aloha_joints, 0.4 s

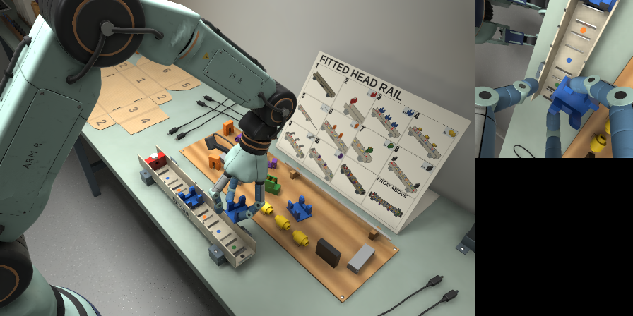R joints 19 27 101 3 67 1, 366 -133 120, -36 12 -92, 86 -34 -38, 44, tips 0 -29 147, 27 14 147, -27 15 147. Torso joints 252. Base. Camera -44 -484 752, 57 46 -67, 61 -79 -2
[0.332, 0.463, 1.759, 0.048, 1.162, 0.009, 0.31, 0.000, -0.029, 0.147, 0.027, 0.014, 0.147, -0.027, 0.015, 0.147, 0.252, 0.000, 0.000, 0.000]

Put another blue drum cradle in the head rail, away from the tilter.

[0.256, 0.415, 1.888, 0.026, 1.119, -0.042, 0.20, 0.000, -0.029, 0.147, 0.015, 0.012, 0.144, -0.015, 0.013, 0.144, 0.252, 0.000, 0.000, 0.000]
